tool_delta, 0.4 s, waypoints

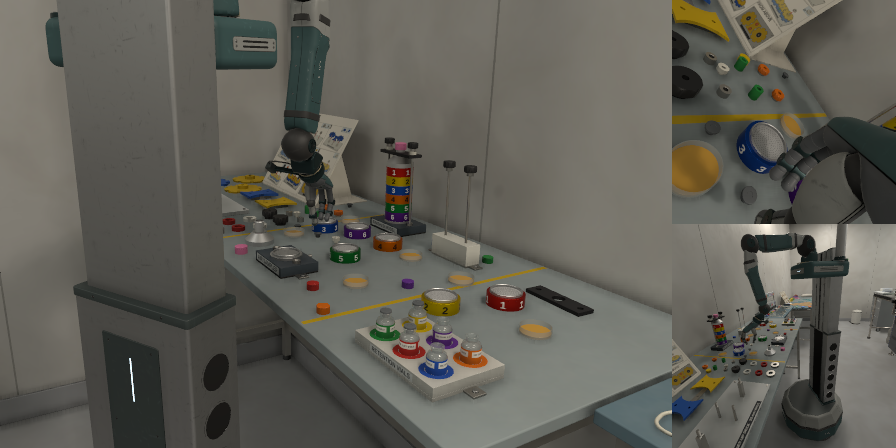R -38 387 1440, 2 100 4, 48 -4 88, 30, tips 15 24 124, 24 69 126, 6 69 126. Base. Camera 444, 0 27 96, 100 -1 0

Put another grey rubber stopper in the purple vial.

R492506528497499502491t500505499i500496499m500498499 B500500500
